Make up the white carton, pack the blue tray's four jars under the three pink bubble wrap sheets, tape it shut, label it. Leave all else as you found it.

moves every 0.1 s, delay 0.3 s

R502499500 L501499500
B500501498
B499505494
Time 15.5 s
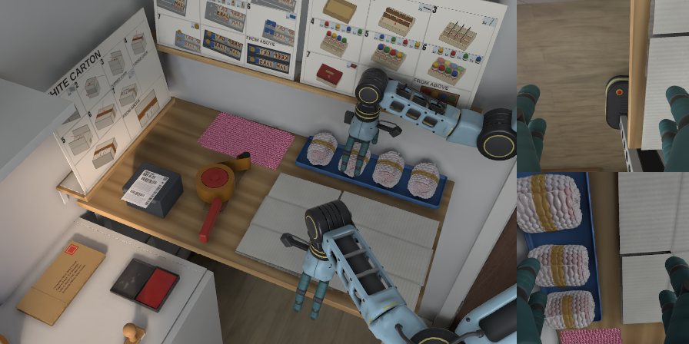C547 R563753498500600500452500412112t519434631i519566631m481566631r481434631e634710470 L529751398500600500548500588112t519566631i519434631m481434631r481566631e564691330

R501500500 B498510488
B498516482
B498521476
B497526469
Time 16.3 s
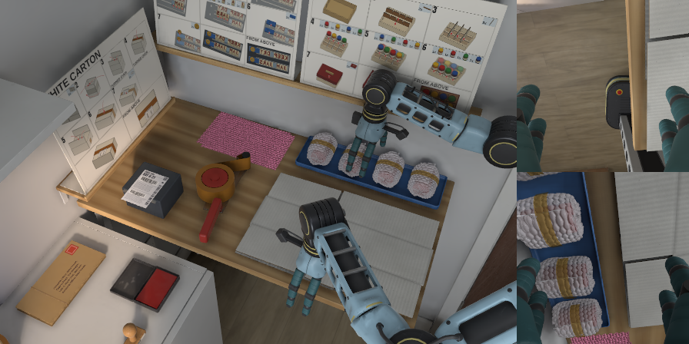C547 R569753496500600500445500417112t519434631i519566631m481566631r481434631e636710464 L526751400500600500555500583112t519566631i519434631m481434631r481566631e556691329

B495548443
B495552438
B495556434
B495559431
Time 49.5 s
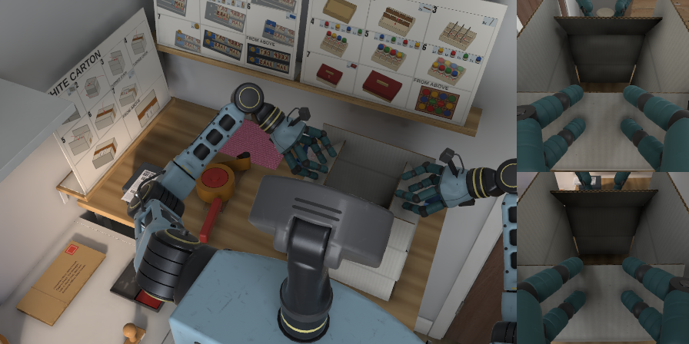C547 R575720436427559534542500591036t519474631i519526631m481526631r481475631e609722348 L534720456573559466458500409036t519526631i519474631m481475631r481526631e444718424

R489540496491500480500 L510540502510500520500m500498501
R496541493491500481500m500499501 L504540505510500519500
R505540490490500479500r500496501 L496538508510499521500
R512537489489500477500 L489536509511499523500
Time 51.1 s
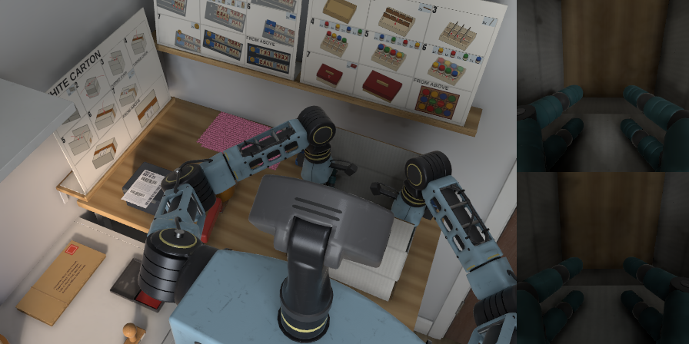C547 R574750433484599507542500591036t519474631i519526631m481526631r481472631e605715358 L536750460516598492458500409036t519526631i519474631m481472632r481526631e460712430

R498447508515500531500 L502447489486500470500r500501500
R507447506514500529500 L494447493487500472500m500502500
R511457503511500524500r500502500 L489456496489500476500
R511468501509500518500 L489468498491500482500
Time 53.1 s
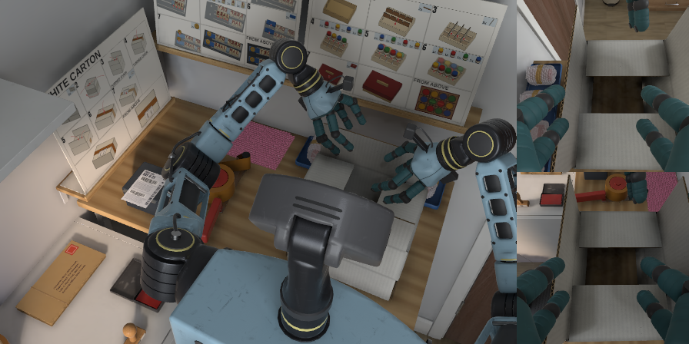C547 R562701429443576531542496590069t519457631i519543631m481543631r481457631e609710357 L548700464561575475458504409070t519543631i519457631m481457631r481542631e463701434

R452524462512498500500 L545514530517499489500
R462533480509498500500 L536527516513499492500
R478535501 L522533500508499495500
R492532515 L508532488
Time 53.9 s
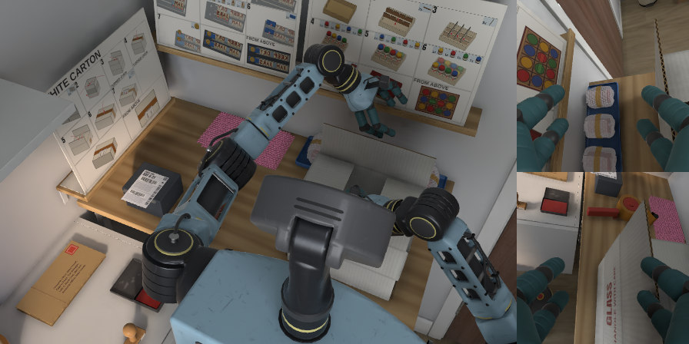C547 R537713412444569546540474588069t519457631i519543631m481543631r481457631e608725346 L573707480574567495461537416070t519543631i519457631m481457631r481543631e481696433

R512511523m500506501 L487511472r500504500
R512514522m500509501 L487515474r500506499
R512519518m500511501 L488519478r500508499
R511523514m500512500 L488523482r500509499
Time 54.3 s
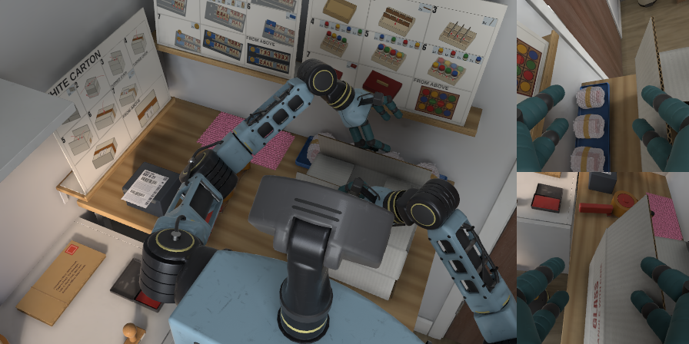C547 R540716420444569546540474588069t519457631i519543631m481536631r481457631e608725347 L568709470575566496462538416070t519543631i519457631m481457631r481538632e472704432

R510527509m500513500 L489527488r500509499
R509529505m500512499 L490530494r500510499
R508528501m500510499 L493529499
R506525499m500507499 L495525502r500512500
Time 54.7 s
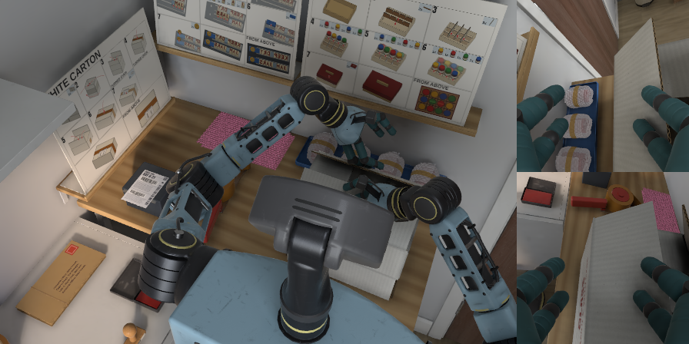C547 R544722426443568546540474588069t519457631i519543631m481540631r481457631e607726346 L564715463575566496462538416070t519543631i519457631m481457631r481538631e464711431

R504517499 L497518502r500512500
R502509499m500501500
R499496500m500498501 L500497500
R497484499m500496501 L502485500r500509499
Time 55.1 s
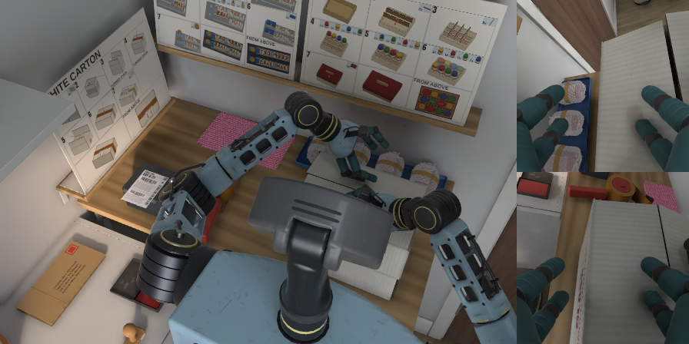C547 R546731427443568546540473588069t519457631i519543631m481550630r481457631e608729342 L562724462575566495462537416070t519543631i519457631m481457631r481542631e460715428

R493470497m500495501 L506470502
R492461493m500495501 L508460504r500507499
R496454489m500495500 L503454508
R503453487m500496500 L496453510r500503500
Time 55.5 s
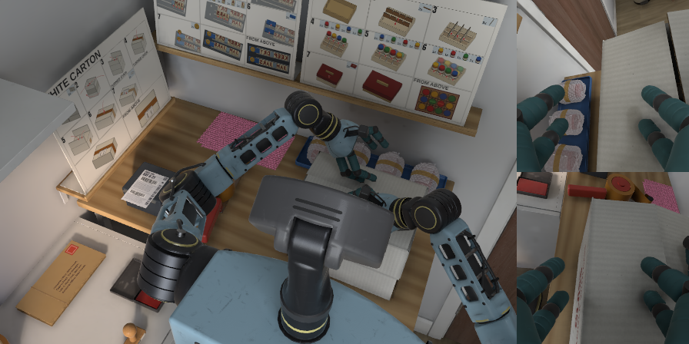C547 R546727427444568546540474588069t519457631i519543631m481548631r481457631e608728343 L563721463575566495461537416070t519543631i519457631m481457631r481546631e461714429

R509458488 L489458508r500498500
R511468492m500499500 L487467505r500494501
R508481495 L490480502r500493501
hold
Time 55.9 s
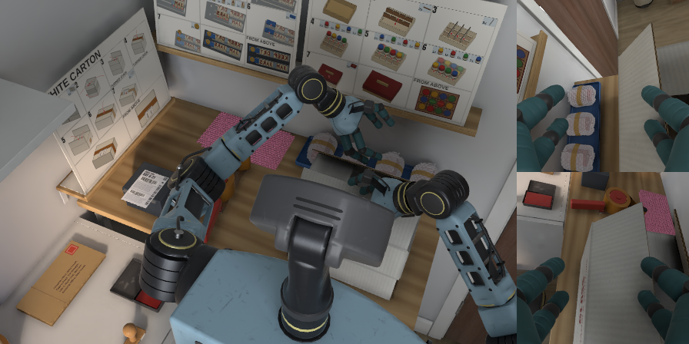C547 R546714424444569546540474588069t519457631i519543631m481543631r481457631e608724347 L563707466574567495461537416070t519543631i519457631m481457631r481551630e465708432

Lr500497500
hold
R500499499
hold
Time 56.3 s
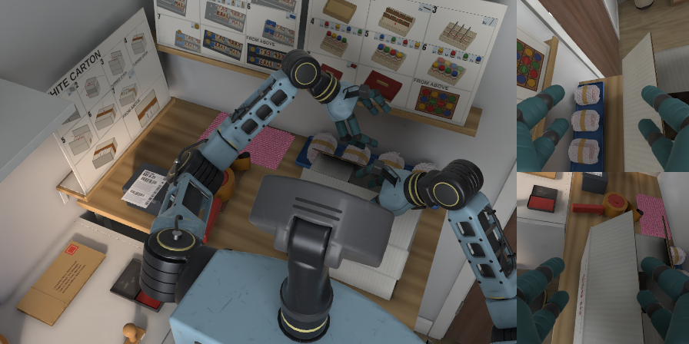C547 R548707423444569546540474588069t519457631i519543631m481543631r481457631e610720349 L560700467575566495461537416070t519543631i519457631m481457631r481544631e465704433

hold
B497497502
B489488507
B479476513
B472467517
B471467517
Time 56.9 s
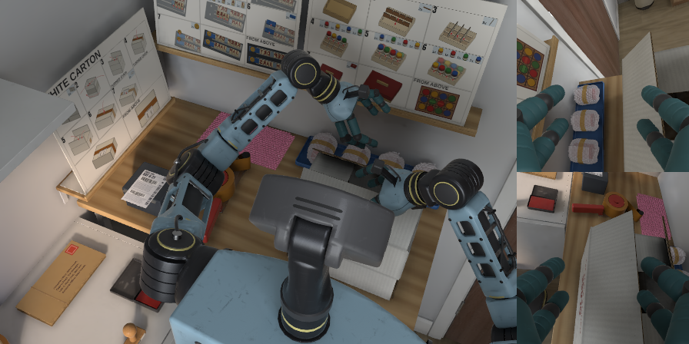C547 R548707422443569546540474588069t519457631i519543631m481543631r481457631e610720349 L560701467575566495462537416070t519543631i519457631m481457631r481543631e465704433

B477474514
B488487507
hold
hold
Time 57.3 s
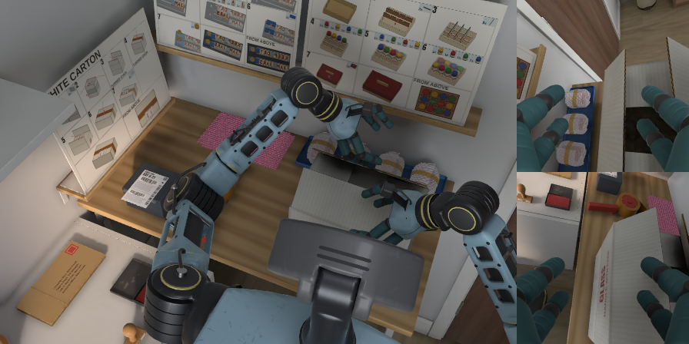C547 R551706404441568544536474590069t519457631i519543631m481543631r481457631e615720337 L560699449575567500466538414070t519543631i519457631m481457631r481543631e466704413

hold
hold
hold
hold
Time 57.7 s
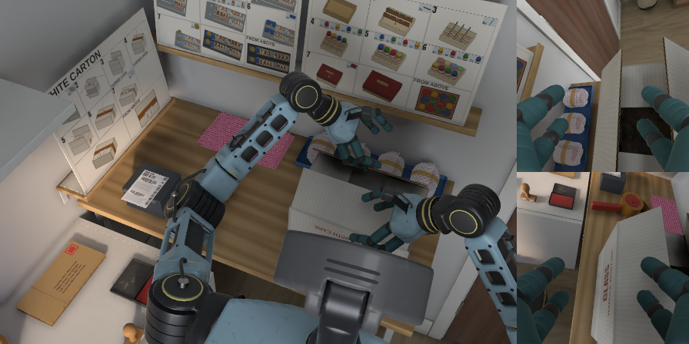C547 R549708408441569542535475590069t519457631i519543631m481543631r481457631e615720336 L559701453575566499466537413070t519543631i519457631m481457631r481543631e466704412

hold
hold
hold
hold
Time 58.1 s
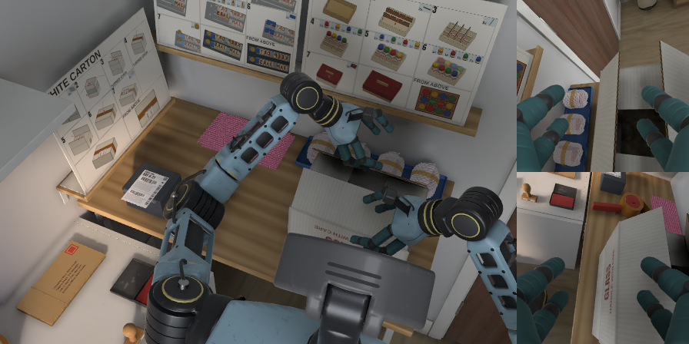C547 R550707405441568543535474590069t519457631i519543631m481543631r481457631e616720336 L559700451575566500466538414070t519543631i519457631m481457631r481543631e466704412

hold
hold
Rt500489500i500511500m500511500r500489500 L494500500496496501500t500497500i500504500m500504500r500495500
Rt500477500i500523500m500523500r500477500 L486501503492491502500t500486499i500521498m500520498r500479498
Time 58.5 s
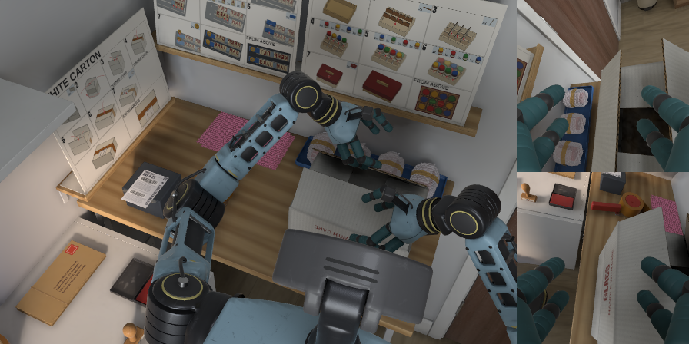C547 R550707406441569543535474590069t519457631i519543631m481543631r481457631e616720336 L559701451575566499466537414070t519543631i519457631m481457631r481543631e466704412

Rt500480500 L472502506484482504500t500495500i500508500m500507500r500492500
R499499500t500487499r500486499 L461503509478476506500t500483497i500524495m500524495r500476495
R497500503501504501500 L452504511473470507500t500505500i500492500m500493500r500508500
R496500510501508503500 L448506512472468508500r500510501
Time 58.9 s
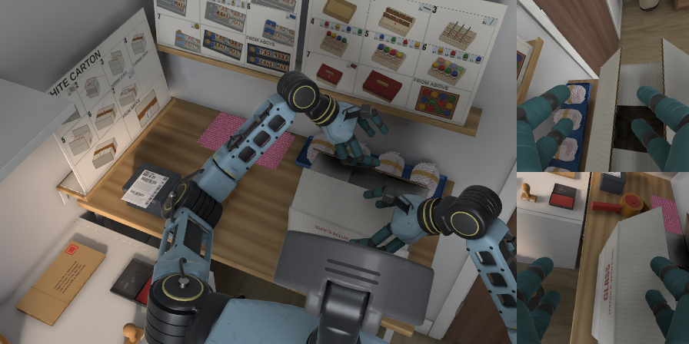C547 R550707406441569543535474590100t519441632i519557632m481557632r481443632e616720336 L556701452574567500471532410053t519536631i519467631m481466631r481533631e465704412

R493502520502515505500 L443512513475467510500
R490502530502521507500 L439518513478467513500
R487503538503526509500 L435525514481468515500
R486502543503527509500 L431530514483469517500
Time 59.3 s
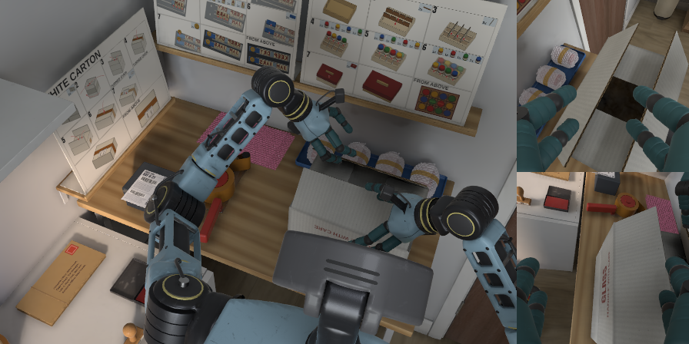C547 R549707410443567548543475587112t519434631i519566631m481566631r481434631e614721337 L537704457566575504509497400058t519538631i519464631m481464631r481536631e454704410

R486499546504523508500 L429533514485470518500m500499500
R488497548504519507500 L429534514486470519500
R491494546504516508500 L430535514486470519500
R494493542505516509500 L432536514486469519500
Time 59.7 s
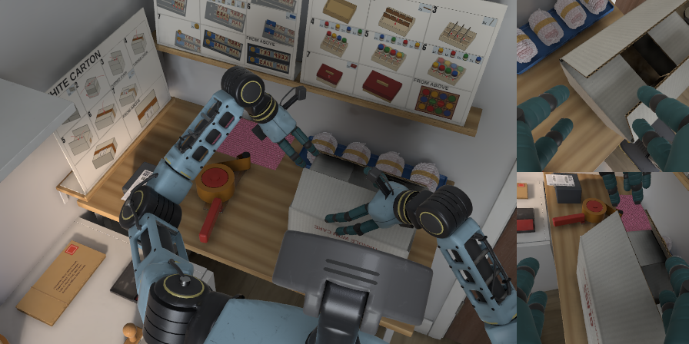C547 R545708423452561563566478572112t519434631i519566631m481566631r481434631e609722340 L517712461552585508542482411062t519539631i519461631m481462631r481538631e445704408

R497493536506520512500 L435540513487470519500e486495494
R498494531507525514500 L438545512489470519500
R499495526507527515500 L443549510491472519500
R498496522507526514500 L449549509493474518500
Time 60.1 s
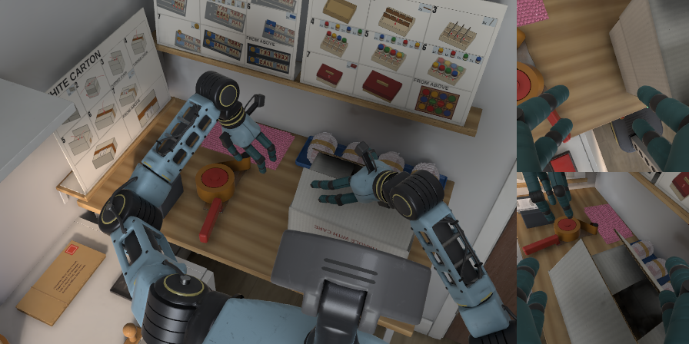C547 R542706439460554574581483556112t519434631i519566631m481566631r481434631e601721347 L492725467530595507575481436062t519539631i519461631m481461631r481538631e437703405

R499497517506521511500 L460541507495479515500
R500498512504515508500 L472530504496485511500
R501498506503509505500 L484517501498492507500
hold
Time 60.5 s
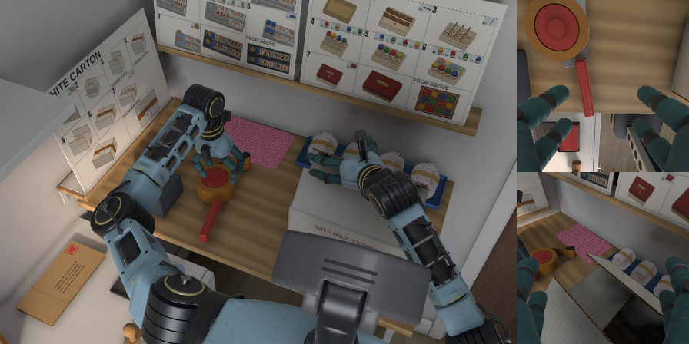C547 R541705449476543587596495528112t519434631i519566631m481566631r481434631e592724349 L472741471508600502594493466062t519539631i519461631m481461631r481538631e434703403

hold
hold
hold
R500502499 L501508499t500495500i500505500m500505500r500495500
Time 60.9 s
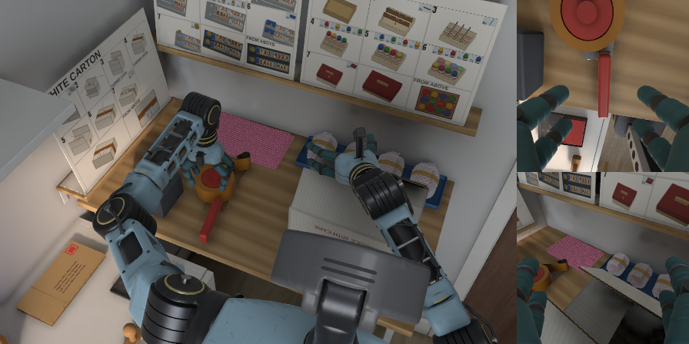C547 R541704452483539591598500518112t519434631i519566631m481566631r481434631e587725349 L466748472500600499597500476062t519539631i519461631m481461631r481538631e434704403

R500506500 L501519499
R501512500501500500500 L502537498t500495500i500505500m500505500
R501516500502501500500 L502551498t500495500i500505500m500505500r500495500
R501520500503501501500e502509492 L502557497501501500500t500495500i500505500m500505500r500495500
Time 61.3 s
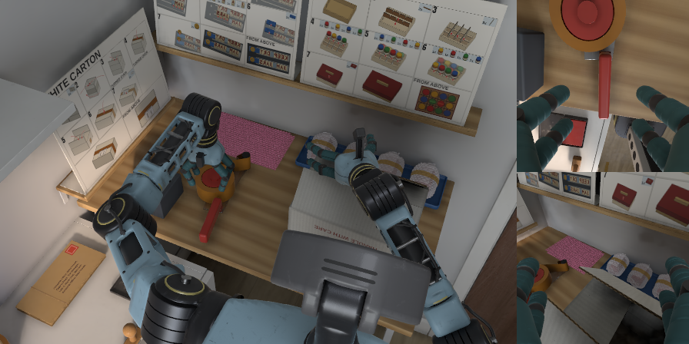C547 R541704452483539591598500518112t519434631i519566631m481566631r481434631e587725349 L466749472500600500597500476058t519537631i519463631m481463631r481537631e434704403

R501522499504501501500 L501555497t500495500i500505500m500505500r500495500
R501523498505500501500 L501546497t500495500i500505500m500505500r500495500
R501523497506500501500 L500536498t500495500i500505500m500505500r500495500
R501524497507500501500 L500525498t500495500i500505500m500505500r500494500
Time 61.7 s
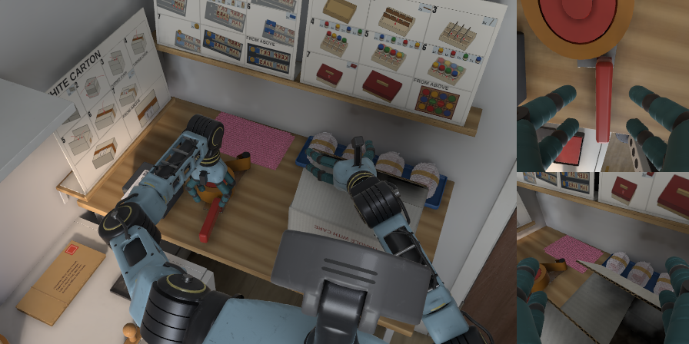C547 R541710453484537592598500517112t519434631i519566631m481566631r481434631e586728347 L467766472500600499597500475046t519531631i519468631m481469631r481531631e436709402

R501525498507501501500 L500516499t500496500i500505500m500505500r500494500
R501525498507502501500 Lt500496500i500505500m500505500r500494500
R501526498507502502500r500501500 Lt500496500i500504500m500505500r500494500
R501526497507502502500 Lt500496500i500504500m500505500r500494500
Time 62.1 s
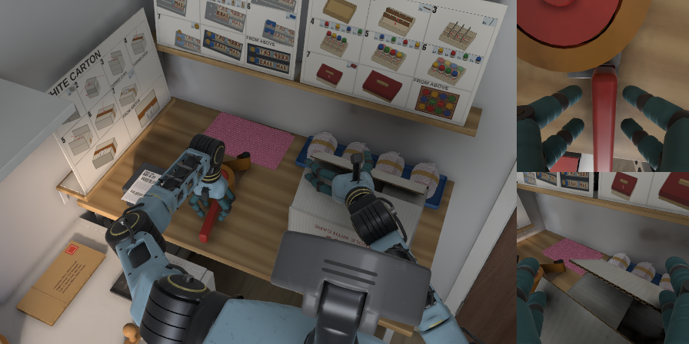C547 R541718452484530594599500517112t519434631i519566631m481566631r481433631e587733342 L467779471500600500597500475035t519525631i519474631m481474631r481525631e438714401

R500524497507502502500m500501500r500501500e494513485 Lt500496500i500504500m500505500r500494500
R500520497505502501500e494509489 Lt500496500i500504500m500505500r500494500
R501516498503501500500e495506492 Lt500496500i500504500m500505500r500499499
Re496504495 Lt500496500i500504500m500501500r500500499
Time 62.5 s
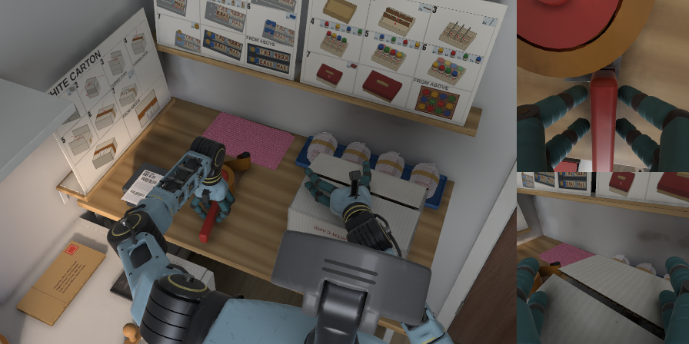C547 R542726452485522597599500515112t519434631i519566631m481566631r481435631e585738336 L467780471500600500597500475025t519520631i519479631m481480631r481519631e439714401

R501507499r500497499 Lt500501500i500501500
R501504499500500500500m500500499 Lt500488495i500517493m500520492r500478491
R501504499r500496499 Lt500476488i500534481m500537479r500462479
Lt500468480i500544467m500546465r500454465
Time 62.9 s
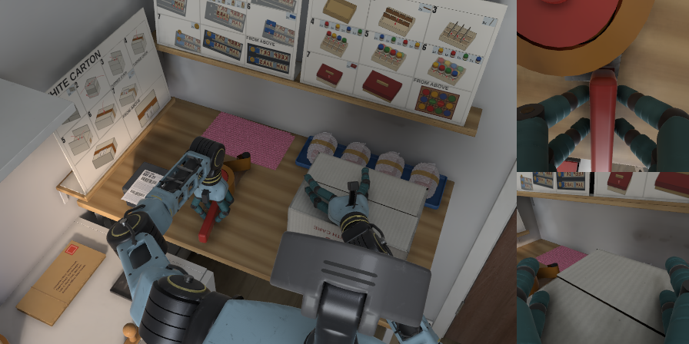C547 R541729452487517598599500514112t519434631i519566631m481566631r481436632e583741333 L467780471500600500597500475019t519517631i519482631m481482632r481518631e439714401

Rr500496499 Lt500470482
Rr500496498 Lr500456466
Rr500495498
Rm500501500
L500499500
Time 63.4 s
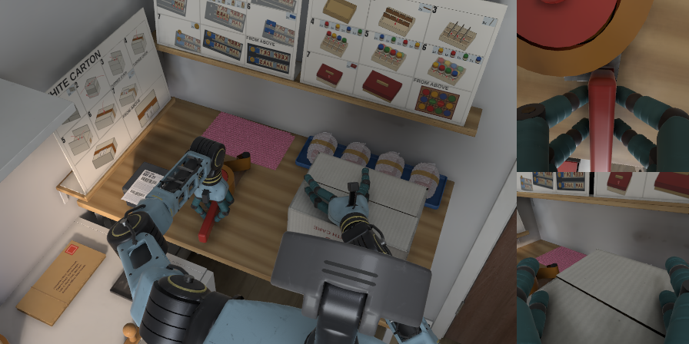C547 R542729452487517598599499514112t519434631i519566631m481566631r481435632e583741332 L467780471500600500597500475015t519515630i519484630m481483631r481514630e439715401

Rr500495498
Rr500494498
Rm500501500r500494497
hold
Rr500494497
Rm500501500 L501496499
Rr500493497 L501491499
L501481499
L501469499501501500500
Rr500493497 L503460499503503501500e489486501
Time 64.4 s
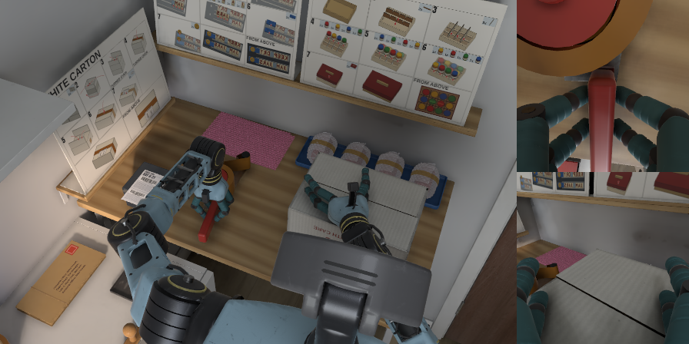C547 R542729452487517598599499513112t519434631i519566631m481566631r481435631e583741332 L467780471500600500597500475015t519515629i519484630m481483631r481514630e439714401

L508453499507507504500e487484500
Rr500492497 L514452498513512508500
L521452498519518512500
L526454496524523515500
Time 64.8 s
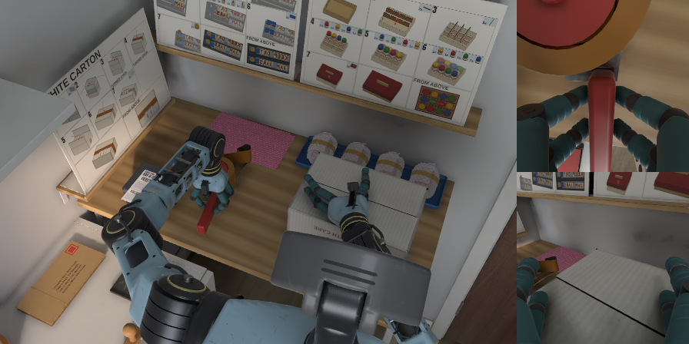C547 R542729452487517598599500513112t519434631i519566631m481566631r481435631e583741332 L467770471499600501596501473015t519515629i519484630m481483631r481514630e437712401

L528454496526525516500
L530453495527527517500
Rr500494497 L532452494526527518500t500471483m500546464r500457467
L535450493525527520500
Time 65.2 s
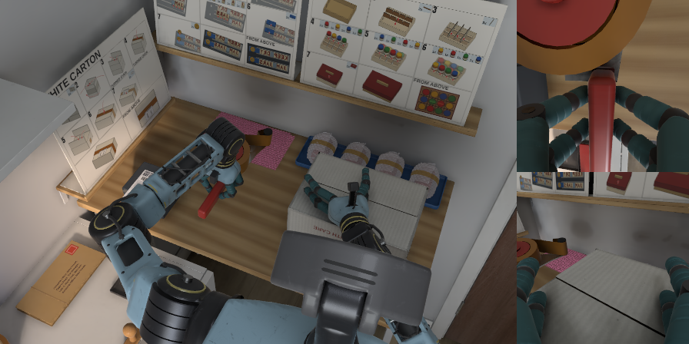C547 R542729452487517598599500513112t519434631i519566631m481566631r481433631e583741332 L474754472487596524586523455015t519515629i519484630m481483631r481514630e432707400

L537448491523526522500
L539445489522526523500
L540444488522526524500e514491512
L540443488522526524500e514489512
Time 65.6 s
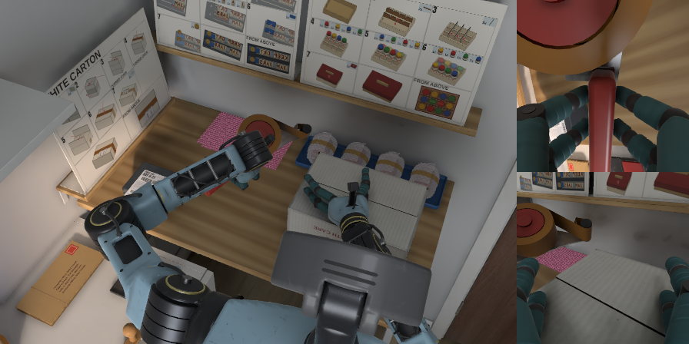C547 R542729452487517598599500513112t519434631i519566631m481566631r481433631e583741332 L485737471480580557560556443015t519515630i519484630m481483631r481514630e431705400

L540443489521526524500e513488511
Rr500495497 L539443489521526524500e512486510
L539444489521526524500
L539444489521526523500
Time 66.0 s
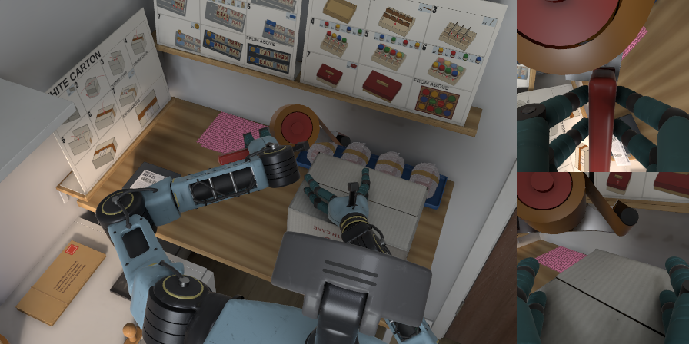C547 R542729452487517598599500513112t519434631i519566631m481566631r481433631e583741332 L499717468482556581521583448015t519515630i519484630m481483631r481514630e435702404

L538443489521526523500
L537441488521527523500
Rr500495498 L535438487522528523500
Rm500500499 L533436484521527523500e491477499
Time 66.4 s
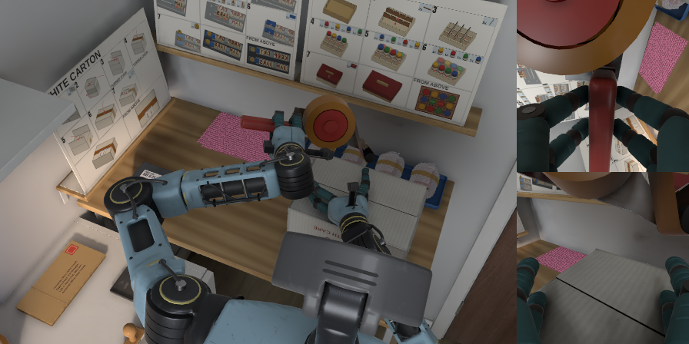C547 R542729452487517598599500513112t519434631i519566631m481566631r481434630e582741332 L512697465497531595480593469015t519515630i519484630m481483631r481514630e439697408

Re504498501 L532435482520527523500
L535442478519524523500i500543467r500457468
Rr500495499e504502501 L542454475518520525500e513480506
L552470471517514526500e532479512
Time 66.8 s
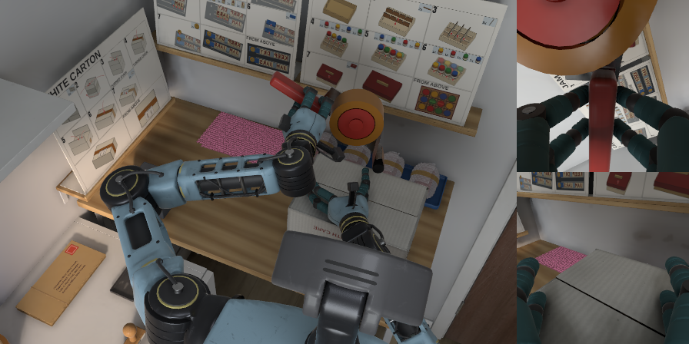C547 R542729452487517598599500513112t519434631i519566631m481566631r481433630e582741332 L525676460523509597448585504015t519515630i519484630m481483631r481514630e439691408

Rm500500501r500496499 L561485469515507528500e550479516
L567496466515503529500e564481515
L570501465515501530500e571480510
L570504464514501529500e572479503
